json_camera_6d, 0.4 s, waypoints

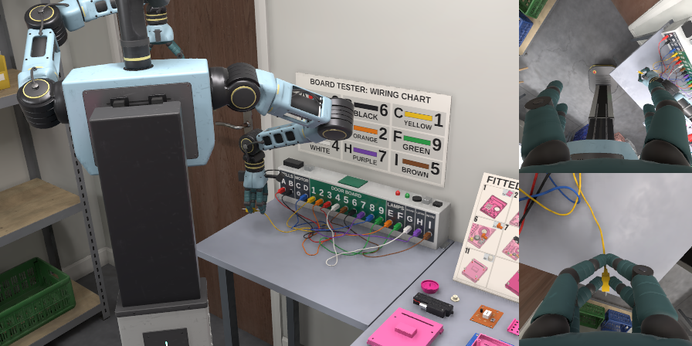R -7 109 1835, 5 91 40, -26 40 -88, 0, tips 19 -3 131, 19 6 132, -19 11 130, -19 -10 131. L -283 -303 1727, 5 91 40, 99 -9 8, 112, tips 19 66 131, 19 -66 131, -19 -66 131, -19 66 131. Base. Camera 936, -5 -91 -40
{"right": {"position": [-0.007, 0.109, 1.835], "rotation": [0.965, 0.061, -0.254, -0.257, 0.401, -0.879], "gripper": 0.000, "thumb": [0.019, -0.003, 0.131], "index": [0.019, 0.006, 0.132], "middle": [-0.019, 0.011, 0.130], "ring": [-0.019, -0.010, 0.131]}, "left": {"position": [-0.283, -0.303, 1.727], "rotation": [-0.108, -0.395, 0.912, 0.993, -0.091, 0.078], "gripper": 0.112, "thumb": [0.019, 0.066, 0.131], "index": [0.019, -0.066, 0.131], "middle": [-0.019, -0.066, 0.131], "ring": [-0.019, 0.066, 0.131]}, "base": [0.000, 0.000, 0.000]}

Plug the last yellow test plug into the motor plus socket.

{"right": {"position": [0.030, 0.092, 1.870], "rotation": [0.602, 0.297, -0.741, -0.797, 0.279, -0.535], "gripper": 0.000, "thumb": [0.018, 0.025, 0.110], "index": [0.019, -0.037, 0.095], "middle": [-0.019, -0.029, 0.100], "ring": [-0.019, 0.030, 0.100]}, "left": {"position": [-0.283, -0.303, 1.728], "rotation": [-0.108, -0.395, 0.912, 0.993, -0.091, 0.078], "gripper": 0.112, "thumb": [0.019, 0.066, 0.131], "index": [0.019, -0.066, 0.131], "middle": [-0.019, -0.066, 0.131], "ring": [-0.019, 0.066, 0.131]}, "base": [0.000, 0.000, 0.000]}
